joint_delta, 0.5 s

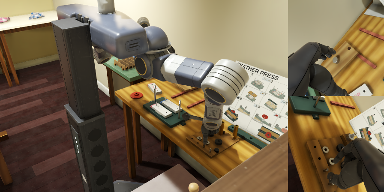R joints 86 94 -147 113 -25 2 87, 308 -293 63, 0 1 -100, 76 65 1, 13, tips 15 27 124, 15 66 126, 7 44 74, -10 40 66, -22 39 59. L joints 61 53 -65 112 51 -86 11, 479 220 238, 0 0 -100, -94 34 0, 96, tips 15 12 123, 21 -106 124, 4 -106 125, -13 -107 122, -28 -104 102. Torso joints 645. Base. Camera -395 -868 807, 48 72 -51, 82 -57 -3

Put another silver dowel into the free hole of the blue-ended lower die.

R494461486471263490715489t500507500i501490500m500500500r500500500l500500500 L501498498500499501499500 T501 B500500500
